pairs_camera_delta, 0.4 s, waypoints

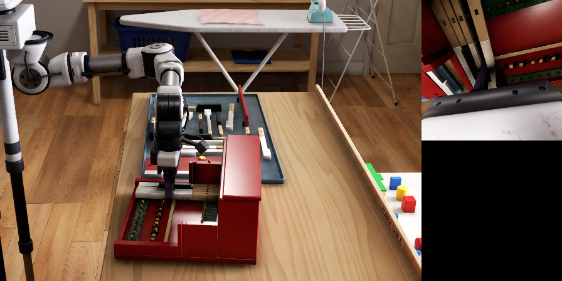R -102 125 1668, -1 91 41, -5 41 -91, 15. Base. Camera 843, 1 -91 -40

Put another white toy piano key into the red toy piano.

position x=+0 y=+5 z=+2 grip=-7
